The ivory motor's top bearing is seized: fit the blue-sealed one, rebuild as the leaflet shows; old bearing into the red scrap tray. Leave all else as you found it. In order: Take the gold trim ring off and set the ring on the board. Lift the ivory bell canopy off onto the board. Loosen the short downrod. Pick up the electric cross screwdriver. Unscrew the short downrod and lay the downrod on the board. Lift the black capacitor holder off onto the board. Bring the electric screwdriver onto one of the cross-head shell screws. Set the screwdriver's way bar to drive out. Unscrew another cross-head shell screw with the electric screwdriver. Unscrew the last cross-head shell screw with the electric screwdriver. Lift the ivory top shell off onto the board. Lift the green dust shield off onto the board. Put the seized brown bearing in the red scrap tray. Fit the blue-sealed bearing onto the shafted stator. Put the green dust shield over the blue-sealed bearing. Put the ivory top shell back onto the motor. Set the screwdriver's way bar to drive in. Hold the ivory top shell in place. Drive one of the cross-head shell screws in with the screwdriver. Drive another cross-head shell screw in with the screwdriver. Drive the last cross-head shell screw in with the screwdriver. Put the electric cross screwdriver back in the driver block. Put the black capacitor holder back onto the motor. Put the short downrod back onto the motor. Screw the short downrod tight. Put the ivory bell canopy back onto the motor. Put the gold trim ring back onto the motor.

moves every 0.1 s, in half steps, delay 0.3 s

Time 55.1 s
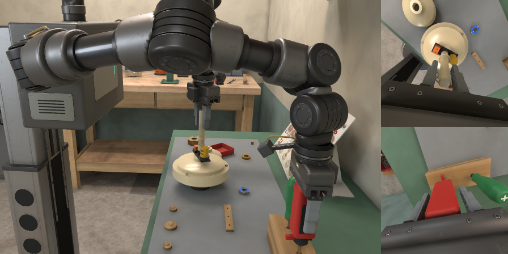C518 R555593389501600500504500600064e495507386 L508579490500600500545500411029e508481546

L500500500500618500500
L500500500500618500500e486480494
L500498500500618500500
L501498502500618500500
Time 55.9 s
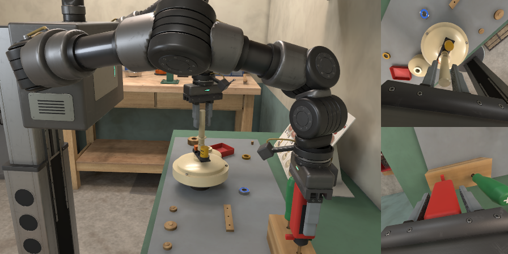C518 R555594389501600500504500600064e495507386 L508579490500600500407500464029e502473543

L500500500500618500500e486482489
L500498500500616500500
L501498502500618500500e491492496
L498500501501616502500
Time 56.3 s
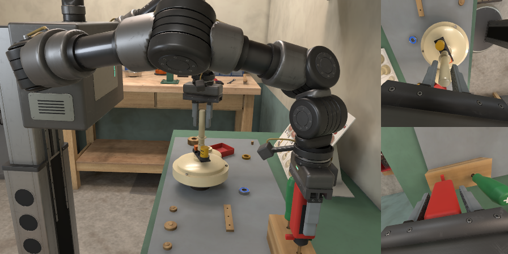C518 R555594389501600500504500600064e495507386 L508579490501600500411500545029e499470540

L500500500501584502500
L502500499500540500500
L500500500
R498500501500500500466 L498500501500500500480
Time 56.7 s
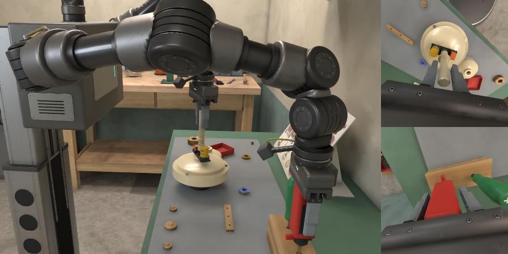C518 R555594389501600500504500600064e495507386 L508579491500600500473500596029e497468539

hold
hold
hold
hold
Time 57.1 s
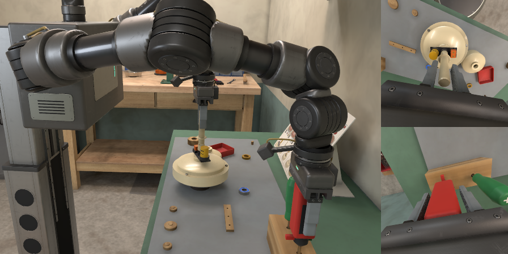C518 R555594389501600500504500600061e495507386 L508579490500600500490500600029e497467538

hold
hold
hold
L501500502500498500500
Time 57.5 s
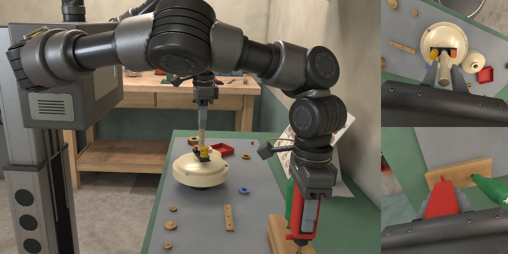C518 R555594389501600500504500600042e495507386 L508579490500600500490500599029e497467538

R500492500 L501500502500466500500
R500478500 L501500502500422500500
R500454500 L500500500500392500500
R500430500 L499500503500384500500
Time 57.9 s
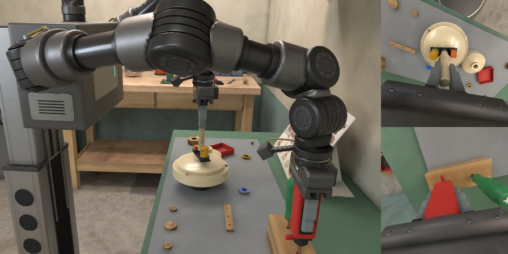C518 R555594389501600500504500600042e495507386 L508579490500600500490500599018e497467538

R499416503 L499500503499382498500
R499412503 L499500503499382498500
R491416504 L500500500500382500500
R479422508e479446499 L500500500500382500500e513514507
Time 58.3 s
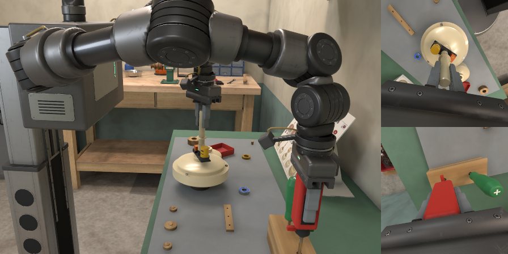C518 R555586389501600500504500600042e494502386 L508579490500600500431500572018e500471541

R454438519e458440474 L500500500500382500500
R425460529e441446449 L498500501501384497500
R405478539e434466435 L498500501501384497500
R399488544501496502500e435466446 L498500501500382500500
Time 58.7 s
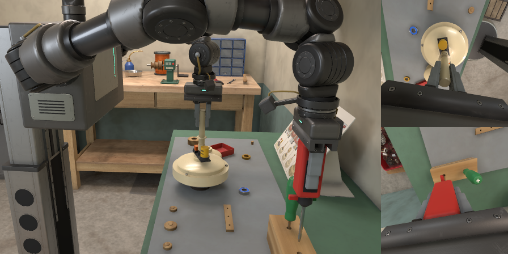C518 R553568390501600500504500600042e489489386 L508579490499600500401499486018e504475544

R400492550501488502500e442468460 L501500502500382500500
R404494559501480502500e453474470 L501500502500384500500
R410494566501472502500e466484477 L501500502500382500500
R418496568501468502500e479486490 L500500500500384500500
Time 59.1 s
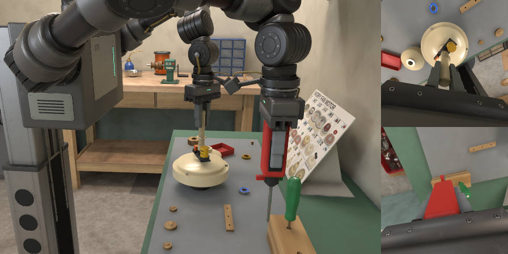C518 R536564397502600499503501600042e478483376 L508579490500600500435500424018e506478545

R424498567501464502500e487486500 L500500500500382500500
R429498567501462502500 L500500500502382499500
R436496564501464502500 L501500502500382500500
R440496559501466502500 L501500502500380500500
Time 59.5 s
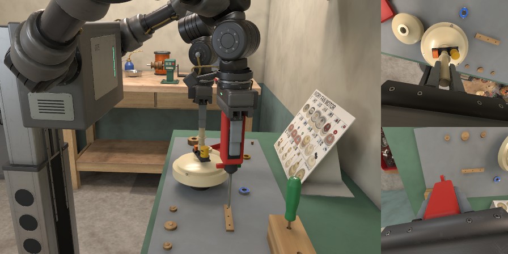C518 R518563409502600499485501599042e471479372 L508578490500600500512500401018e508482547

R454498546501474502500 L499500503500382500500e506514504
R469498531501482502500 L498500501502382499500
R484498517501490502500 L500500500502382499500
R495498507 L500500500502382499500e502502499
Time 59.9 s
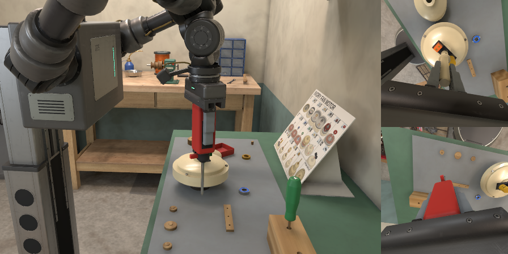C518 R505563421501600500461501592042e470476373 L508578490500600500582500443018e511486548

L501500502500382500500e497492499
L499500503500384500500
L499500503500416500500
L500500500500460500500
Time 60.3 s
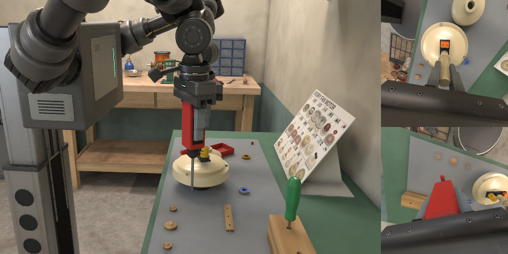C518 R500563425500600500453500588042e470475374 L508578490500600500597500523018e512488548

hold
hold
L498500501500500500511
hold
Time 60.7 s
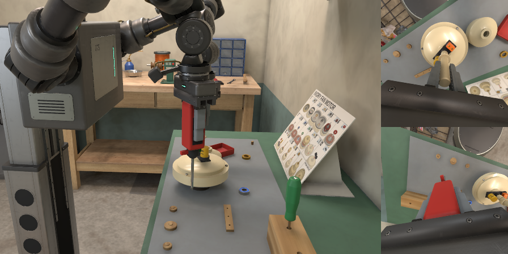C518 R501563426500600500453500588042e470475374 L508578490500600500569500573018e512489549

hold
L501500502500500500500
R498498501500498500500
R498498501500468500500 L498498501500532500500
